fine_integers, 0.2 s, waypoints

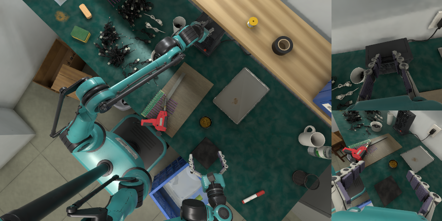R 392 -294 236, 50 60 -62, 77 -64 0, 116. L 855 113 203, 72 5 -69, 6 -100 0, 34. Camera 341 -92 1099, 8 7 -99, 70 -72 0
39199,-29376,23609,-23051,-10762,-11109,11600,85529,11269,20324,-28679,-937,-12200,3449

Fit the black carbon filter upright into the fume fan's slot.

39190,-29373,23612,-23055,-10774,-11128,11598,85521,11246,21156,-28674,-935,-12232,21
